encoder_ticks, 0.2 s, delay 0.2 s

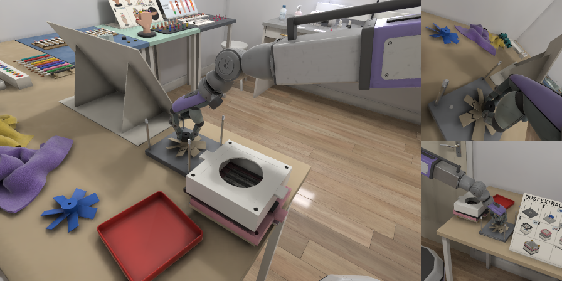R joints -1 74 124 13 -39 -22, 732 50 821, -1 -1 -100, 97 26 -1, 17, tips 16 31 122, 24 62 123, 7 64 123, -8 28 65, -17 31 56. Torso joints 695. Base. Camera 391 517 1216, 40 -71 -58, -85 -52 5
2038,2885,124,2193,1610,1798,17,16,31,122,24,62,123,7,64,123,-8,28,65,-17,31,56,695,0,0,2048

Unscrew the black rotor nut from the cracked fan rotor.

2106,2903,192,2482,1302,1114,2,17,52,114,22,51,120,6,53,119,-8,28,63,-16,31,57,695,0,0,2048
